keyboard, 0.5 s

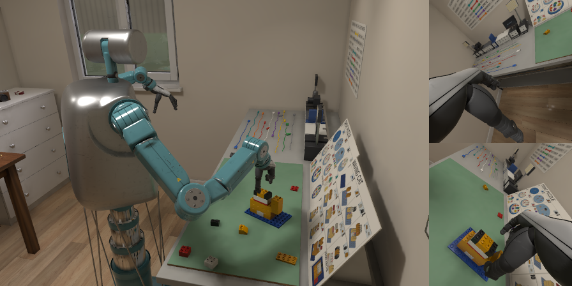R 167 626 1067, -1 100 1, 62 0 79, 47, tips 15 6 122, 15 90 125, 6 44 74. L -282 505 1691, 0 100 0, -90 0 -43, 96, tips 15 12 123, 21 -106 124, 4 -106 125. Base. Camera 781, -1 39 92, 100 3 0

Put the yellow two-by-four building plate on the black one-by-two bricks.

R> d17 r15 s99 q4 x16 thumb 0 6 -9 index 0 -7 -10
